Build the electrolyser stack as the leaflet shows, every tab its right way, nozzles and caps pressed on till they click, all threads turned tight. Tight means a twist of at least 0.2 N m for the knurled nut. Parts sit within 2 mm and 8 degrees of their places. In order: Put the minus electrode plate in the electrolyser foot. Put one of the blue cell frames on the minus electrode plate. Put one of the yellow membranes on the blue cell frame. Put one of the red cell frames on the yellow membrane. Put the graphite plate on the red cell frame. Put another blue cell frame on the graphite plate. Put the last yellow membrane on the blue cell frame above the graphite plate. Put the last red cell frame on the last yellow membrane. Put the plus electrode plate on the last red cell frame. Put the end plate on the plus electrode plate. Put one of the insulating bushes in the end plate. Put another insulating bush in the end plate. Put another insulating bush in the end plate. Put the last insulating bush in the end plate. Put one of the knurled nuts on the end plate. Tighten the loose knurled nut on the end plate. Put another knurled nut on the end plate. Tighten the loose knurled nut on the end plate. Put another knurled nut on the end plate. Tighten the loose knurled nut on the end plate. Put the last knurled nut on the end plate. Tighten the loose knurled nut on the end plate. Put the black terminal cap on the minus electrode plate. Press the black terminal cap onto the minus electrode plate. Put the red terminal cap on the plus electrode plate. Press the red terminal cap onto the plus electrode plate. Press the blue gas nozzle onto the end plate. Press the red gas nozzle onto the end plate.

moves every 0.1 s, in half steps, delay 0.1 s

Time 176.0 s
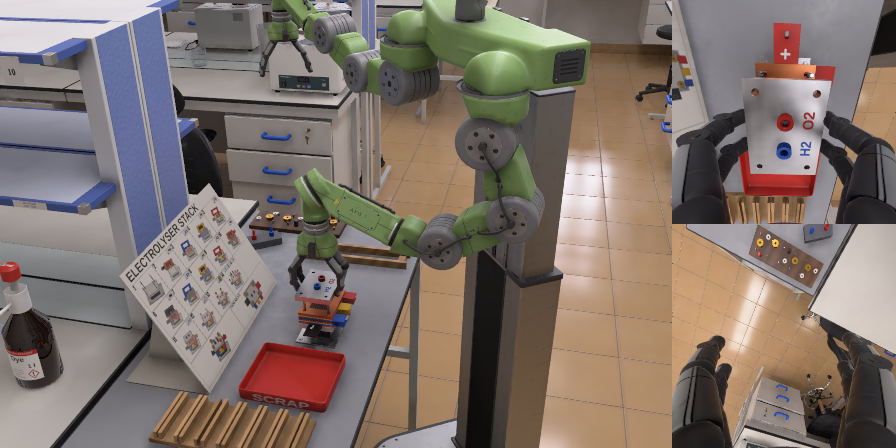C528 R454655797500600500402500481126t518426647i518574647m482573647r482426647e495614734 L481733610500600500596500472079t518548647i518453647m482453646r482548647e550689580

L503510503
L503504499
L503500497
L503500497
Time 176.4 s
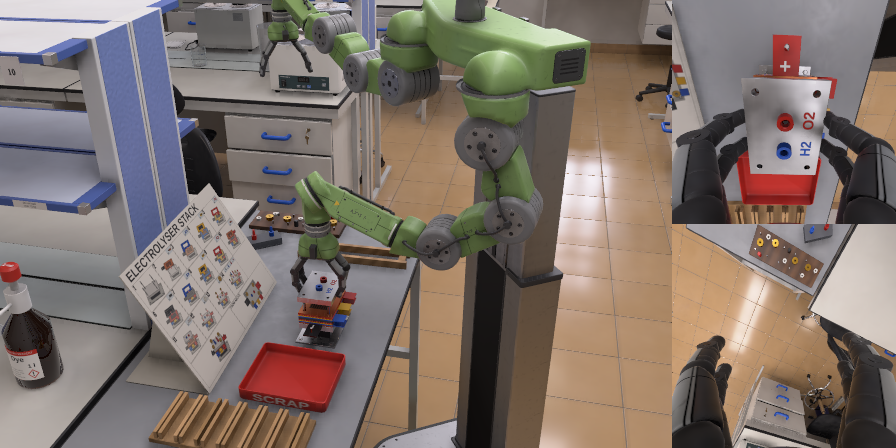C528 R454655797500600500402500481126t518426647i518574647m482573647r482426647e495614734 L482736612501600500596499473079t518548647i518453647m482453646r482548647e550690580

R506498496 L504500500
L504500500
L503498499
hold
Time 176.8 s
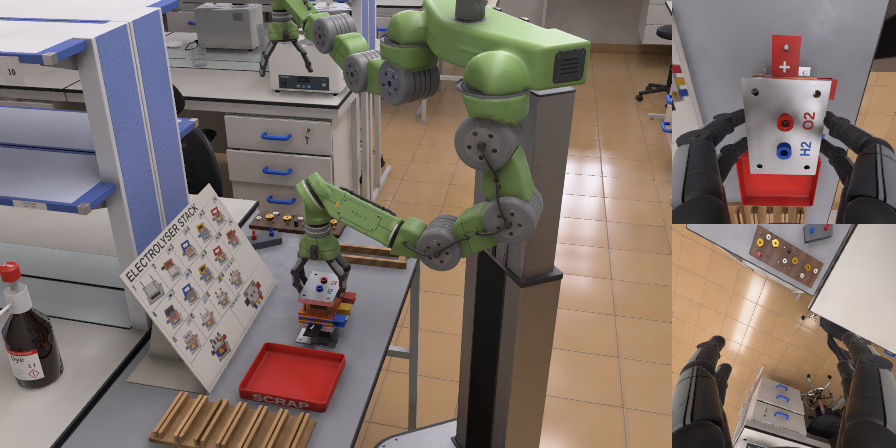C528 R455655797500600500402500481126t518426647i518574647m482573647r482426647e495614734 L482736612501600500596499473079t518548647i518453647m482453646r482548647e550690580

hold
hold
L503502499
L503506499
L501506498
